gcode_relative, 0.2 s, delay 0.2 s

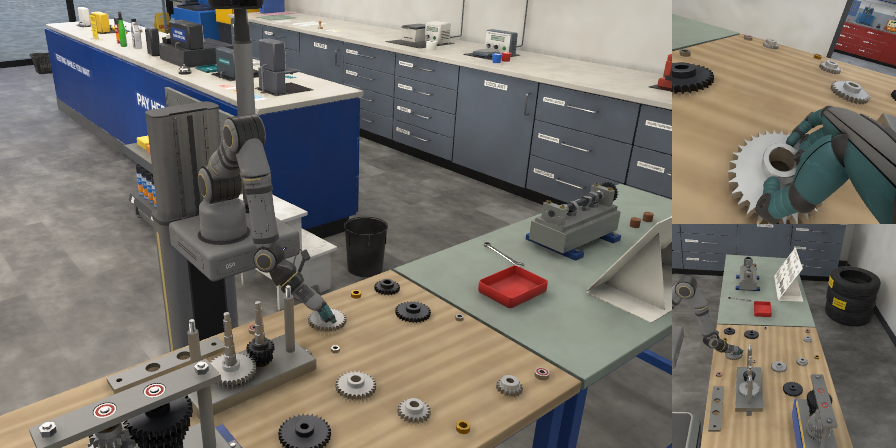R 464 82 834, 5 53 -85, 100 -10 0, 27, tips 13 12 91, 13 66 92, 5 37 62. Base. Camera 1614 -727 1733, -74 53 -41, 59 81 0

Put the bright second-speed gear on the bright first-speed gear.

G91 G1 X-0.7 Y0.2 Z0.2 A0.0 B0.0 C0.0 S19.3
M100 (thumb) 1.0 4.7 0.8
M100 (index) 1.0 -5.1 0.0
